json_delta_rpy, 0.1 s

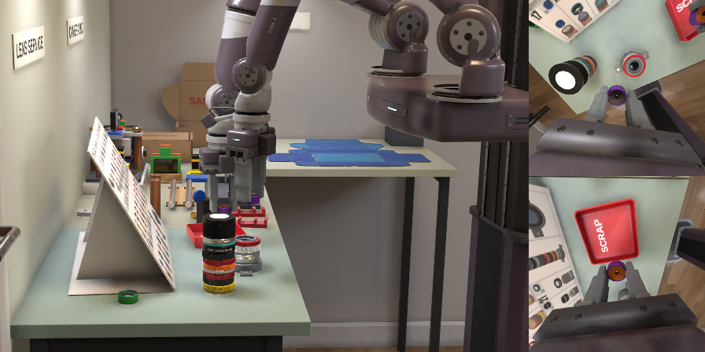R 441 -148 92, -1 0 -100, -100 -10 1, 32. L 416 49 165, 0 1 -100, -68 -73 -1, 33. Base. Camera 672 1644 542, -17 -96 -21, -99 17 2

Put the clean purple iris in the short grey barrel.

{"right": {"position": {"x": 0.9, "y": -7.0, "z": -6.5}, "grip": 0.24}, "left": {"position": {"x": -0.4, "y": -11.5, "z": -13.9}, "grip": 0.31}}
